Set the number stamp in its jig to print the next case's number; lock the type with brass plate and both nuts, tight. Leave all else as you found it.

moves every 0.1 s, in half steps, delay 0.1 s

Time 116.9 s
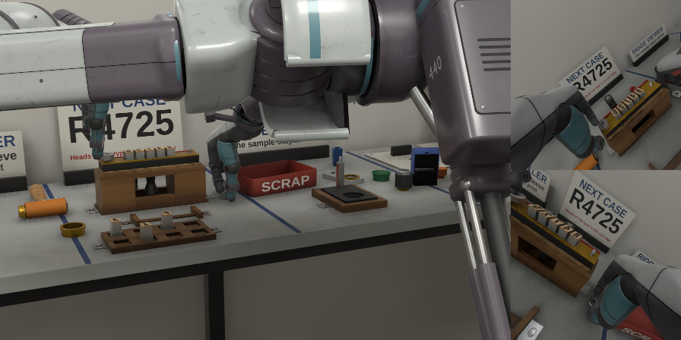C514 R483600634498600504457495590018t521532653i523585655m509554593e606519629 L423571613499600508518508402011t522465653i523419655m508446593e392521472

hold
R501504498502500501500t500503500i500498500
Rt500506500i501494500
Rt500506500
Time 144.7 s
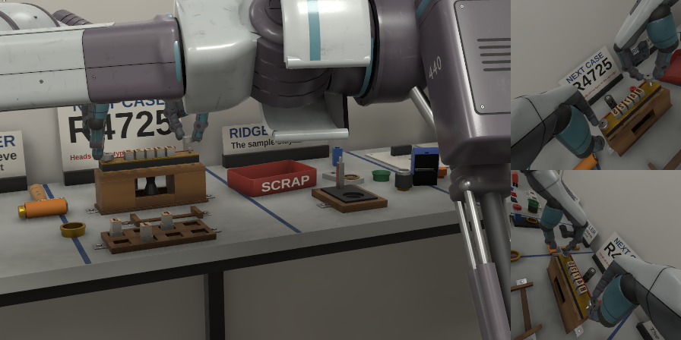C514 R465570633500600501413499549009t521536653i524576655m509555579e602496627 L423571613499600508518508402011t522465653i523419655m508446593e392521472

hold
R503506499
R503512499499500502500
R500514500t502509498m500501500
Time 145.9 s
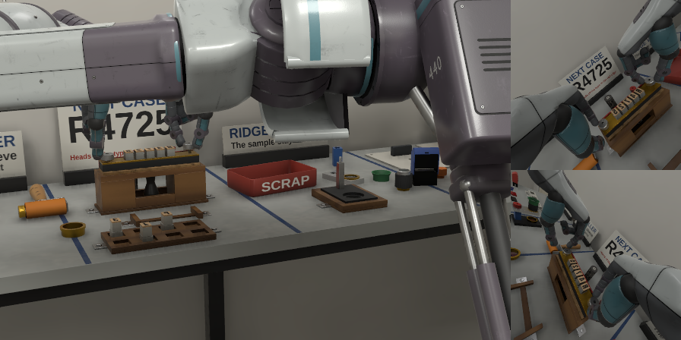C514 R465574633498600500413498549010t522536653i524576655m509556579e603499628 L423571613499600508518508402011t522465653i523419655m508446593e392521472

R500504500
R500506500
R500508500
R500506500
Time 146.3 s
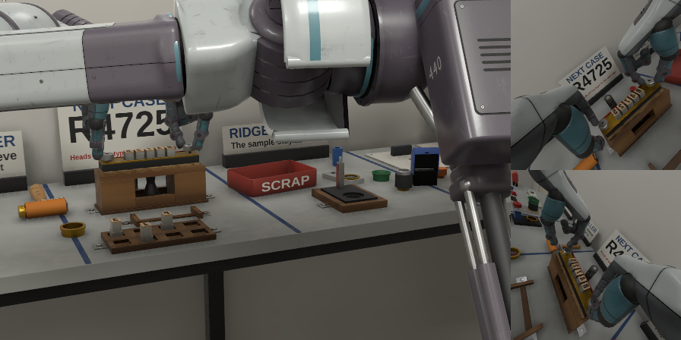C514 R465575633498600500413498549010t522536653i524576655m509556579e603500628 L423571613499600508518508402011t522465653i523419655m508446593e392521472

R500506500
hold
hold
R500504500
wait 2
R500502500500524500500
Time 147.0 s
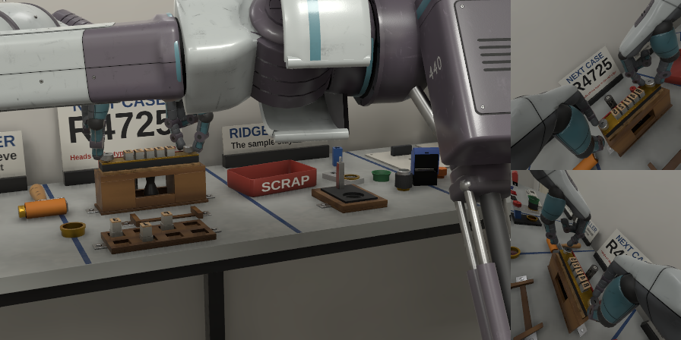C514 R465576633498600500413498549010t522536653i524576655m509556579e603501628 L423571613499600508518508402011t522465653i523419655m508446593e392521472

R500502500500548500500e470484494
R500502500501558498500
R500502500503556499500t501506499i500495499
R503502499504542501500t500502500i500498500
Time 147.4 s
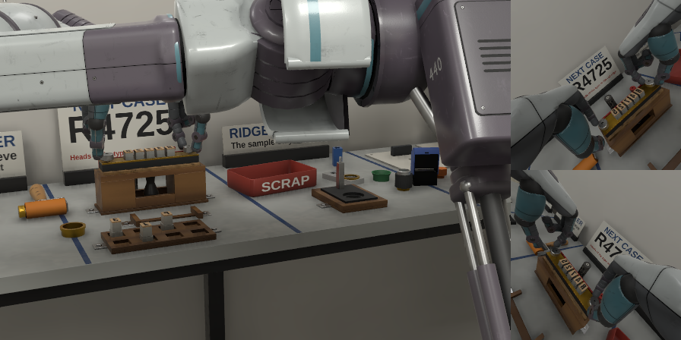C514 R465575633498600501434498575010t522536653i524576655m509556579e596498627 L423571612499600508518508402011t522465653i523419655m508446593e392522472

R503500497506522502500t500499500i500501500
R503494497506500502500e503488499
R502488501504482501500t501499500e516488502
R501484509500474500500t501499500i500500499e526492505
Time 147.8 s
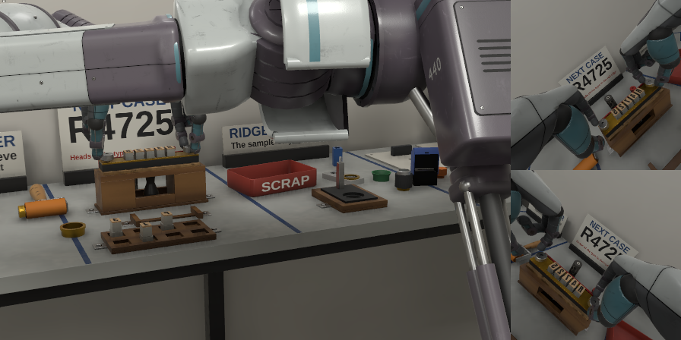C514 R465575633496600504442494581012t521535653i523578655m509556579e596497626 L423571613499600508518508402011t522465653i523419655m508446593e392522472

R498486518500472500500t500499500i500502500m500499502e526500505
R492492527499470502500i500503500m500501505e519506505
R491500531499472502500t499500500m500500506e518510504
R494502521499484502500m500497507
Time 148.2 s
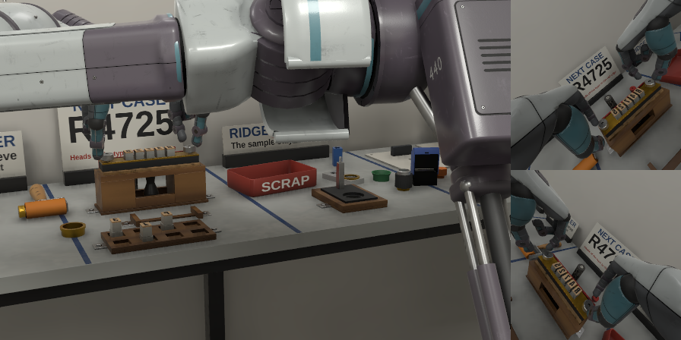C514 R465573636496600504428494569013t522535653i524579655m509556581e600497627 L423571613499600508518508402011t522465653i523419655m508446593e392522472

Rt500501500m500498508
hold
R501500498500500500500m500502504
R500500500m500501503
